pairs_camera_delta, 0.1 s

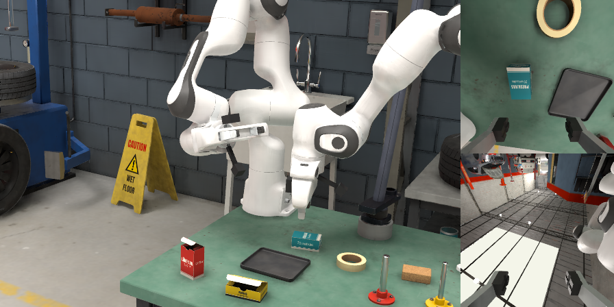R 44 -54 1543, 57 -8 -82, 81 -14 57, 70. L 200 148 1660, -3 96 28, -28 26 -93, 70. Camera 1525, 3 -96 -28

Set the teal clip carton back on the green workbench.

done
